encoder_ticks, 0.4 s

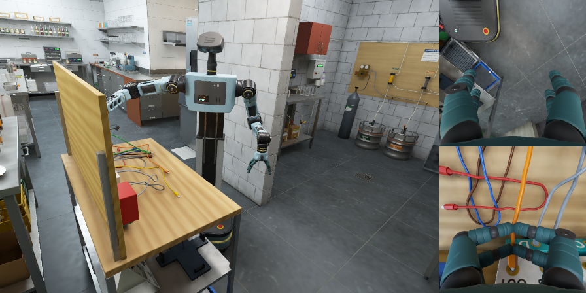R joints -23 79 12 83 82 -79 -51, 359 -577 951, -2 3 -100, 75 66 0, 0, tips 19 -6 109, 19 7 109, -19 7 108, -19 -7 108. L joints -29 14 14 122 19 -95 -94, 271 339 835, 0 0 -100, 0 100 0, 112, tips 19 66 131, 19 -66 131, -19 -66 131, -19 66 131. Torso joints 811. Base. Camera 1600 129 1540, -92 -3 -39, -6 100 5
1782,2942,2185,2993,2981,1153,1467,0,19,-6,109,19,7,109,-19,7,108,-19,-7,108,1721,2209,2203,3432,2261,964,981,112,19,66,131,19,-66,131,-19,-66,131,-19,66,131,811,0,0,2048

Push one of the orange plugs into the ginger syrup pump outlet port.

1768,2937,2203,2999,2975,1151,1469,0,19,9,95,19,-14,87,-19,-12,88,-19,12,88,1720,2209,2204,3432,2262,965,980,112,19,66,131,19,-66,131,-19,-66,131,-19,66,131,811,0,0,2048
